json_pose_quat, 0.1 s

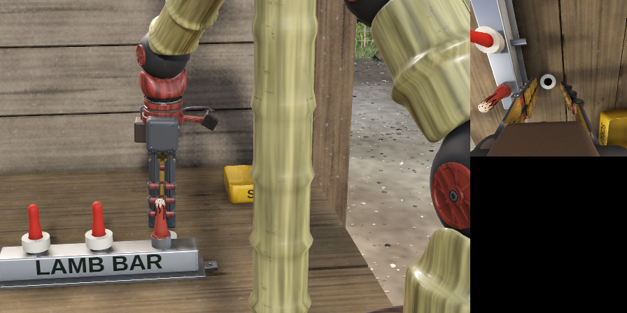R 682 386 71, 5 4 -100, 99 9 5, 53. Camera -577 209 604, 94 4 -33, 4 -100 0
{"arm": {"position": [0.682, 0.386, 0.071], "rotation": [0.006, 0.674, 0.738, 0.031], "gripper": 0.053}}

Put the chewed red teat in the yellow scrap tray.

{"arm": {"position": [0.663, 0.384, 0.134], "rotation": [0.004, 0.793, 0.603, 0.091], "gripper": 0.032}}
